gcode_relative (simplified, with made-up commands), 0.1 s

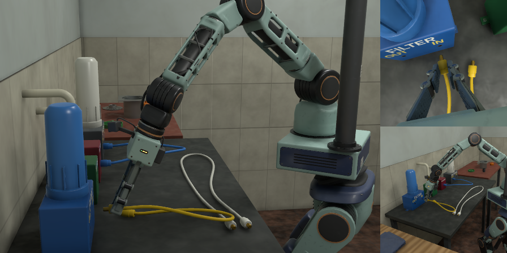R 356 575 906, 33 23 -92, 56 -83 -1, 20. Base. Camera -274 1444 1345, 44 -87 -23, -89 -45 1

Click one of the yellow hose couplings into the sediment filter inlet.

G91 G1 X0.0 Y0.0 Z0.0 A-0.1 B0.2 C0.0 S0.0
